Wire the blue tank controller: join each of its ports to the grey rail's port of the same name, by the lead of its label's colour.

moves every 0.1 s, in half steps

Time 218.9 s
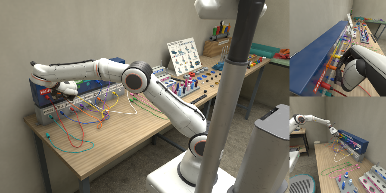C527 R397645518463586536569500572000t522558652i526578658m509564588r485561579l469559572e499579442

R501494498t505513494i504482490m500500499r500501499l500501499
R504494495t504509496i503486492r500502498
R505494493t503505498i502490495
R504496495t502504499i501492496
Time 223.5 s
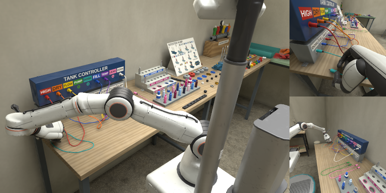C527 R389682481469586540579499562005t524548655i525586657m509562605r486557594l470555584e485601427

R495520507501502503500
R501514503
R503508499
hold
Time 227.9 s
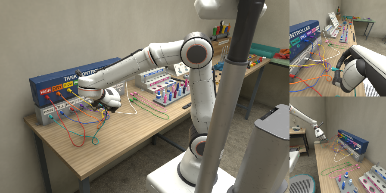C527 R455644497466586538576501565000t524552654i528579657m509564589r486561579l469559572e546547428

R499486604503496499500
R486490604502496501500
R476494602502496501500
R467496599502496501500
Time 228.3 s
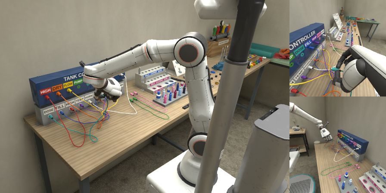C527 R453642519465586537573501568000t524552654i528579657m509564589r486561579l469559572e542549434

R460498594502496501500
R455500590504496501500
R453502585504496501500
R457504574502496501500
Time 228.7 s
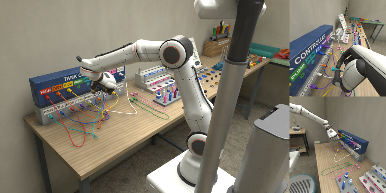C527 R443642538464586536571500570000t524552654i528579657m509564589r486561579l469559572e531555443

R460504562502494501500
R465504549503494503500
R471504538503496503500
R476504529
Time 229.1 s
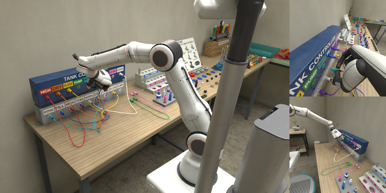C527 R435644549463586535569500573000t524552654i528579657m509564589r486561579l469559572e524560449

R483502517
R493498508t503512494i501489494
Rt502508496i499493496
Rt502506497i499495497
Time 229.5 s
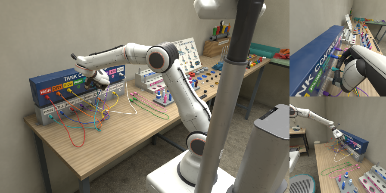C527 R432644551462586535569500573000t525552654i527579657m509564589r486561579l469559572e522562451

hold
hold
R500500506t501508497i501493497m500500501
R496500511500502500500t501511495i502489495l500500501
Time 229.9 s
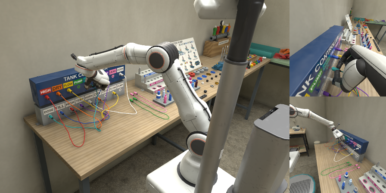C527 R432644552462586535569500573000t525552654i526580657m509564589r486561579l469559572e522562451

R491500514i502489494
R489498511t501511495
R488496510i502489494l501500500
R486492510
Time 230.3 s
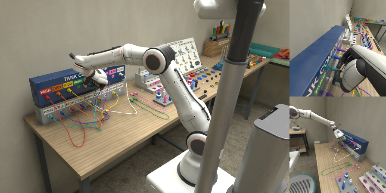C527 R429644554463586536569500572000t525552654i526580657m509564589r486562579l469560573e519565453

R486492510t502513495i502488494
R485496511t503515493i503485492
Rt504517491i504483490
Rt505519490i504480488
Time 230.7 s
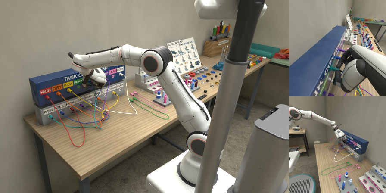C527 R428644556463586536570500572000t523553654i530580657m509564589r486562579l469560572e517567454

R494496504t505521489i501477486m500500499
Rt507524487i497476483
hold
Rt506523487i504477485
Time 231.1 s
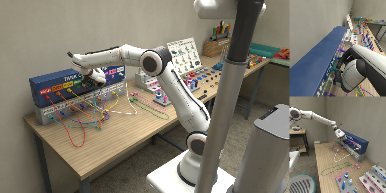C527 R427644556463586536569500572000t523553655i527580657m509564589r486562579l469560572e517567455

R501498496t505519490i503481488r499500499l500500499
R504498495t505514493i502484491m500500499r499501498
R505498493t504510495i501488493l500501499
R508498490t503506497i500492496
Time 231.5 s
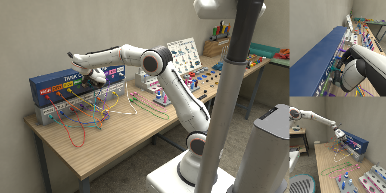C527 R427644556463586536569500572000t525553655i526580657m509564588r485562578l468560571e517567454

R514498486t502505497i501494496r500500501l501500500
R520496482t501504498i501495497m500500501
R517496483t500503498i501496498r500499501l501499501
Rt499503498m500499503r500499502l501499502
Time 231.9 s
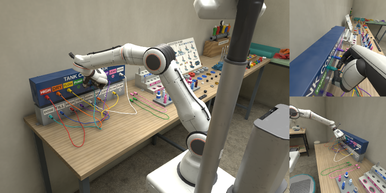C527 R430644553463586536569500572000t527552655i526580657m509564589r485561579l468560572e519564453

Rt499502498i501497498m500499504r500498503l501498503
R503498499m500499505r500498504l501498504
Rt499501499i500498499r500499502l501499502
Rt500501500i500499500m500500499r500501499l500501499
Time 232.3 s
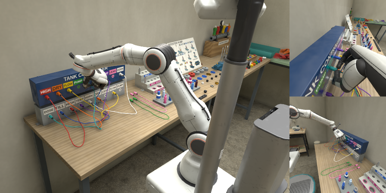C527 R430644553463586536569500572000t526552654i526580657m509563594r486559583l469558575e519564452

Rt501500500i500501500m500500497l500501498
Rt501499500r500501498l500501498
Rt501497500i500502500
Rt500496500i500503500
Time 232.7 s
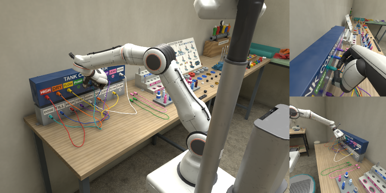C527 R430644553463586536569500572001t527550654i526582657m509563591r486561581l468559573e519564452

Rt499496500i499505500m500500503r500499502l500499502
Rm500499508r500500505l501497504
Rt498499500m500499510r500500506l501499503
Rm500500509r500500506l502497505
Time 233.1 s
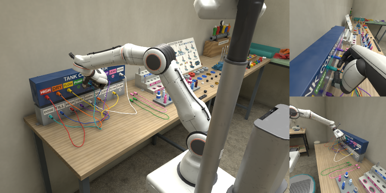C527 R430644553463586536569500572005t525547654i525587657m509562600r486560586l469557577e519564452

Rm500500506r500499503l501499507
Rr500500503
Rm500500502r500500503l500501504
R510488495
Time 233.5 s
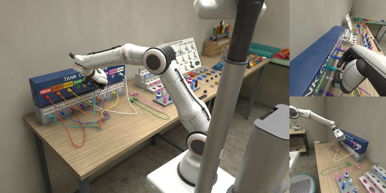C527 R430644553463586536569500572006t524547654i525587657m509561604r486560591l469556584e519564452

R519478488r500499502
R534474479
R547478473r500499501
R561482468r500499501
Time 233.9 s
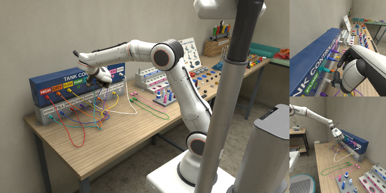C527 R437639548462585536569500572006t524547654i525587657m509562605r486559592l469556584e526559449

R574490468r500499501
R589502480r500499501
R594512499r500499501
R594524518
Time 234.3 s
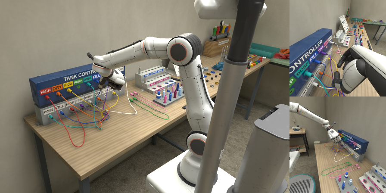C527 R456640546462585536569500573006t524547654i525587657m509562605r486557594l469556584e539551442

R591530532
R586534539
R586536543
R584534543
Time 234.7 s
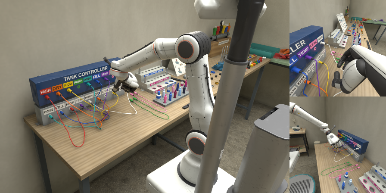C527 R475648554462586535569501573006t524547654i525587657m509562605r486557594l469556584e546549443

R586534543
R584534543
R582534544
R577540546
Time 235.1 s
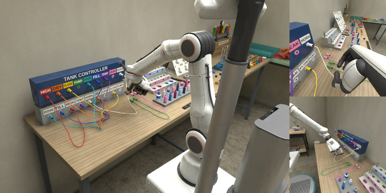C527 R493656564462586535569501573006t524547654i525587657m509562605r486557594l469556584e550549445

R571548550
R550556555
R530560556
R508558548
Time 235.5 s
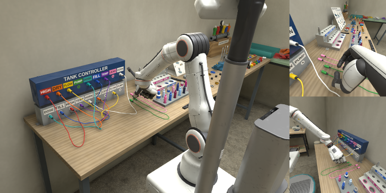C527 R502669576462586535569501573005t524547654i525587657m509562605r486557594l469556584e549552455

R493550536
R479538522
R476528512
R482514504
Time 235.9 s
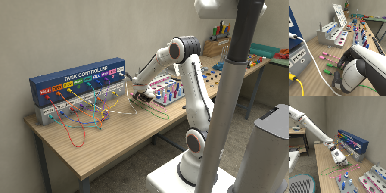C527 R498678580463586535569500572005t524547654i525587657m509562605r486557594l469556584e543558463

hold
hold
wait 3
R500498500
hold
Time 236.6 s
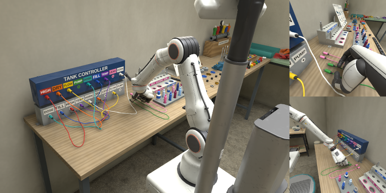C527 R498678580463586536569500572005t524547654i525587657m509562605r486557594l469556584e543558464

hold
R501498498
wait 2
R496510511500506500500t500499500i500501499
R490520522500510500500
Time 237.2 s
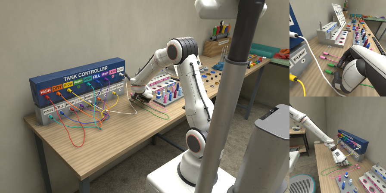C527 R497679582464586537571500570006t524547654i525587656m509562605r486557594l469556584e542559465

R479524516500510500500
R474520505502510501500
R480518501502508501500
R491516501
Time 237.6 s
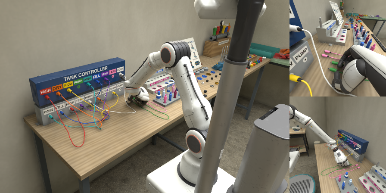C527 R492684584466586539576500565007t524546654i525588656m509562605r486557594l469556584e536564470

R495512502
R494506504i500500501
R493506506
R493506508i499500501
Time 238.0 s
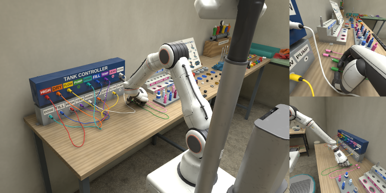C527 R491685586466585540576500565007t524547654i525587656m509562605r486557594l469556584e535566471

R496506505
Rt500499501
hold
hold
Rt500504501i500496501
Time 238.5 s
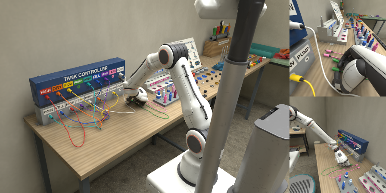C527 R491685586466585540576500565006t524547654i525587656m509562605r486557594l469556584e534566472

hold
R501506498t500504500i501495500
Rt500503500i501495500
Rt499503500i500495500
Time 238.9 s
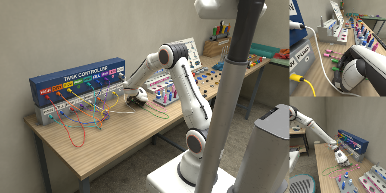C527 R490685586466585540576500565000t525550655i526582657m509562605r486557594l469556584e534566472

Rt499501499i500497499r500500499
R503506499t500507497i501492496m500500497r500500496l501500497
R503504499t501513494i503488493m500500495l501501496
R503496499t501513494i503487493r500500496
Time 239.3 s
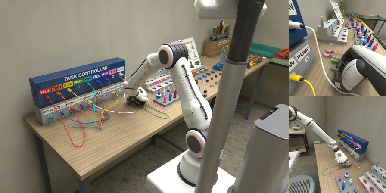C527 R490685586466585540576500565000t525551654i526579656m509562602r486557591l470556582e534566472

R500486500498498499500m500500495r500500496l501501496
R493474506500494500500t501511495i501489495m500500496r500500496
R486466514500492500500t500507497i500493497m500500496r500501496l500501497
R477468521500492500500t500506498i500494498m500500496r500501496l500501497
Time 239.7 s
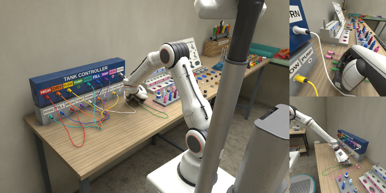C527 R489681588465586538573500568000t525552654i526579657m509562596r486557586l470557578e535565471

R468472528500492500500m500500496r500501496l500501497
R462476533500492500500m500500496r499501496l500501497
R462476533501494503500t501507497i502492496m500501496l500501497
R466482528501496503500i501493496r499502498
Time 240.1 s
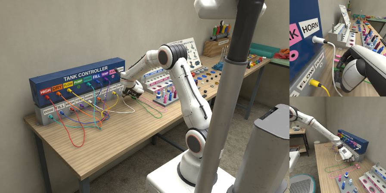C527 R481676594463586536569500572000t524552655i526580657m509562591r486558581l469559574e534568473

R475488521500496500500t501508497i501492496m500502498
R488492510t501507497i501493496r500502498
R497496501
hold
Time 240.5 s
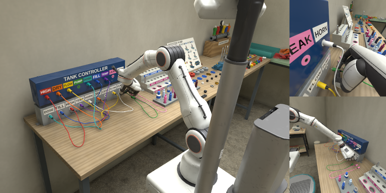C527 R477675597463586535568500573000t524552655i526580657m509564589r486560579l469559572e532569475

Ri501493497
R502498501t501508497i502492496r500501500
R495498507502504501500t501511495i502489494m500500501
R488500515502506501500t501512495i502488494
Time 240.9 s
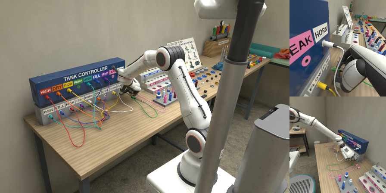C527 R477674598463586536569500572000t524552655i526580657m509564589r486561579l469559572e532570475

R486500514
R487500512m500500499
R486494510
R485494507
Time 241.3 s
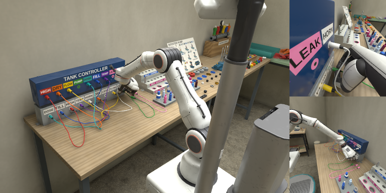C527 R474675601463586537570500571000t524552655i526579657m509564589r486561580l469559572e529573477

R482494508t503514493i503486492
R481496510t503517492i503484491
R484496509t504519490i504481489
Rt505521489i505479487
